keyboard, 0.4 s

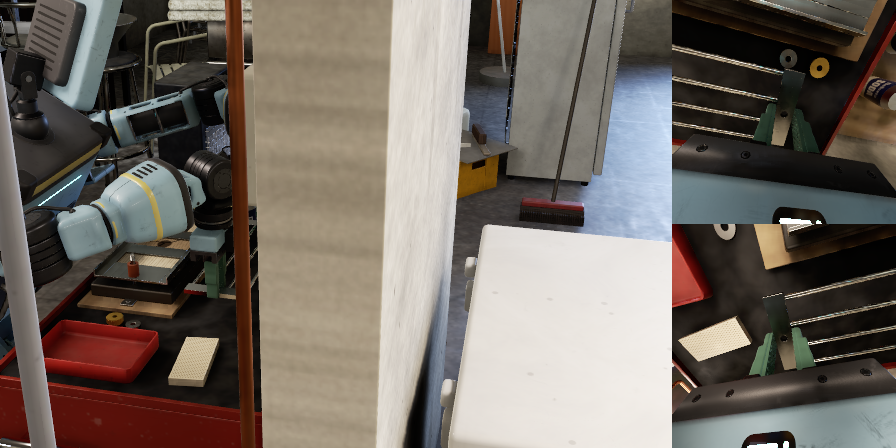R -200 725 1366, 0 100 0, 21 0 98, 24. L -137 725 1655, -2 100 0, 22 1 98, 24. Base. Camera 798, 1 40 91, 100 -1 0

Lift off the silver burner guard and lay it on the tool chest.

R> d23 f48 s11 x13 L> d23 f47 s11 x14
